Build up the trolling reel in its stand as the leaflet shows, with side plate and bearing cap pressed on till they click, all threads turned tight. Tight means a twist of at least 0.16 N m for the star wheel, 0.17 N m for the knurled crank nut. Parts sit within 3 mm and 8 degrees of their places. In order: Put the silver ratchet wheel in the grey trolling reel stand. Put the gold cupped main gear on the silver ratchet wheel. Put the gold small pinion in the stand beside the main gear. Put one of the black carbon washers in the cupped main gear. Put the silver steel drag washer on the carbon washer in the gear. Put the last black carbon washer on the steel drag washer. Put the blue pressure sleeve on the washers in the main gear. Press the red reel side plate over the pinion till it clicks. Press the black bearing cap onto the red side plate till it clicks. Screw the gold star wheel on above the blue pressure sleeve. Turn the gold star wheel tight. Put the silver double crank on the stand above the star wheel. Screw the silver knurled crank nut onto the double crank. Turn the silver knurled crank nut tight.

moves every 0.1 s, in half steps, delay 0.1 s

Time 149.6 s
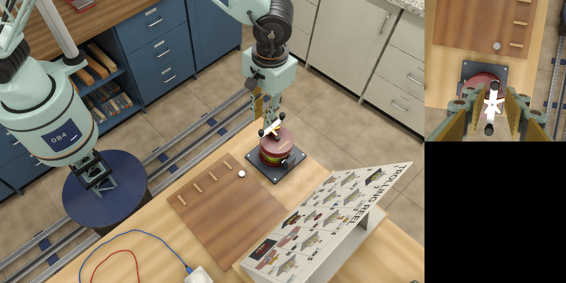C556 R527701402498600498436500576033e435548424

R467588474496500508500
R475598481496500506500
R483604487494502506500
R487604489
R488600491496500504500
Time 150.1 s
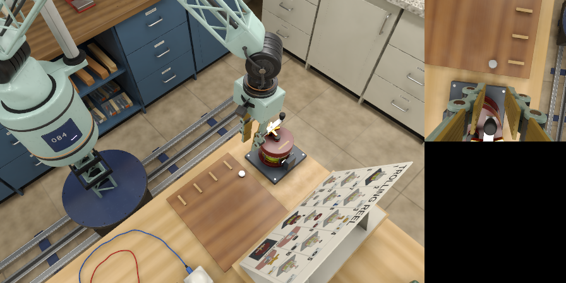C556 R520725396492600495437499577033e446560420

R488588491496500502500
R494570496496500500500
R494550498
R496532498
R498518498
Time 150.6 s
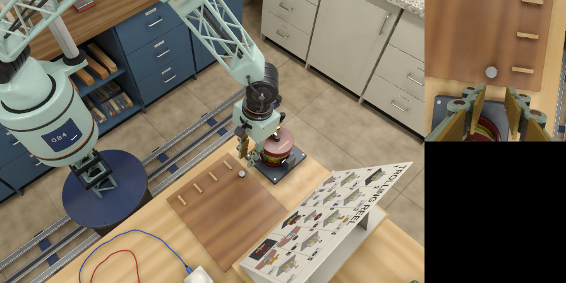C556 R518744395490599493437499577033e453570419

R500508500
R500506500
hold
hold
hold
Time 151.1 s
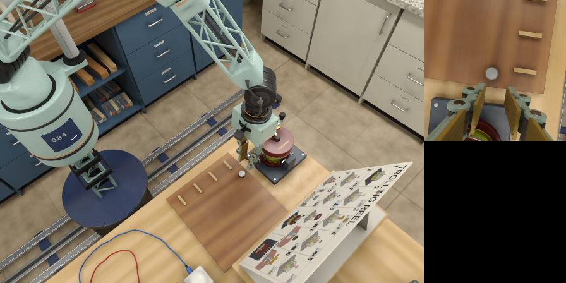C556 R518747394491599492437500577033e454571418

R496484504
R489470509502500498500
R472466528504500494500
R457476544508500492500
R447490553509500490500
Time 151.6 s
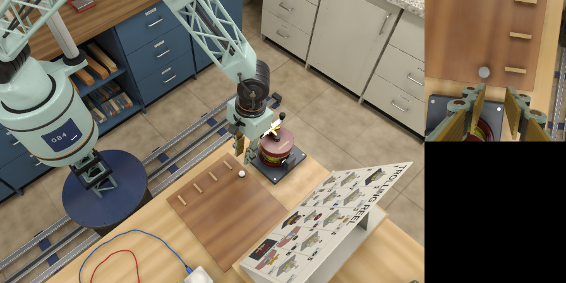C556 R514742398494600494437500577033e450565420

R449504551509500490500
R462518540508500494500
R479528523506500498500
R491526510
R498518504
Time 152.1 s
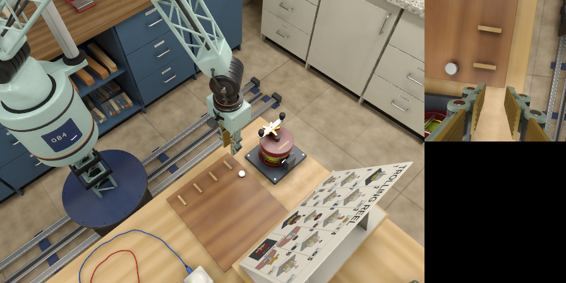C556 R503746409500600499437501577033e445559422

R500510500
R500506498
hold
hold
hold
R502486498500484500500
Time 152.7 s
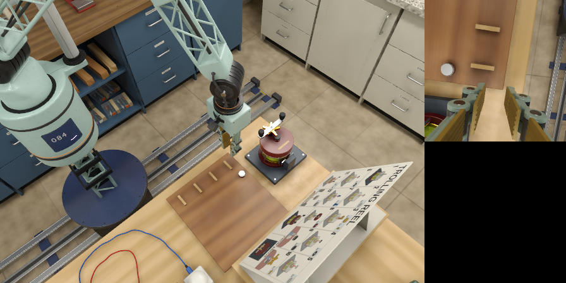C556 R503747408500600500436500577033e446560422

R504474492500466500500
R505472486502450500500
R507482480502438500500
R509490477500432500500
R509492477500432500500
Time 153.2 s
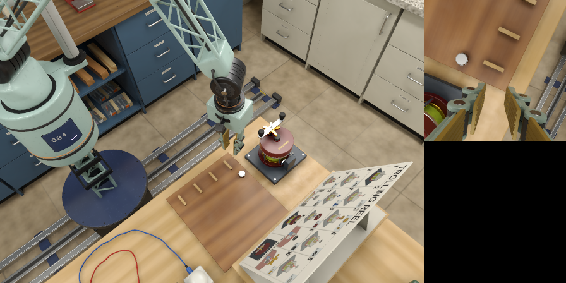C556 R505742406500600501414500551033e444558420

R509496477500432500500
R509498477500432500500
R507498478498432500500
R509498479498432500500
R509500480498432500500
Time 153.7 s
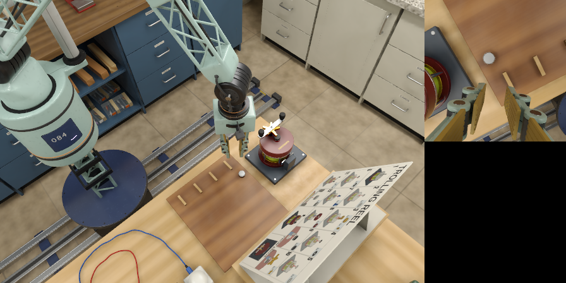C556 R507741400499600501401500488033e444559417

R509500479500432500500
R509500479500432500500
R509502477500432500500
R509504477498432500500
R509506477498432500500
